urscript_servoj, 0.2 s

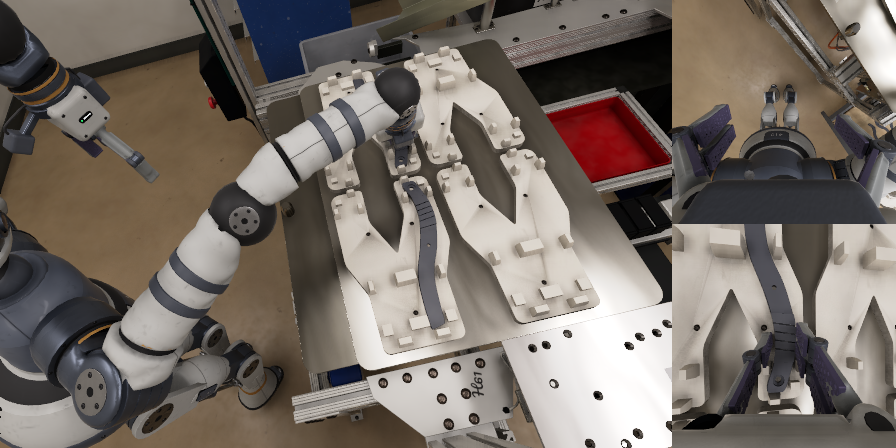R joints 130 5 -48 28 63 -77 108, 643 -313 24, 39 20 -90, 69 -71 14, 30. L joints 160 5 88 76 -38 -104 77, 280 -28 192, 0 0 -100, 0 -100 0, 120. Torso joints 407. Camera 207 -554 603, 31 36 -88, 55 -82 -15
servoj([2.2693, 0.0811, -0.8428, 0.4829, 1.0949, -1.3441, 1.8783]) # right
rq_move(192) # right
servoj([2.7989, 0.0852, 1.5400, 1.3188, -0.6661, -1.8198, 1.3412]) # left
rq_move(0) # left
set_torso([0.407])

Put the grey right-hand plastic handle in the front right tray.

servoj([2.2782, 0.0795, -0.8452, 0.4822, 1.0924, -1.3467, 1.8815]) # right
rq_move(255) # right
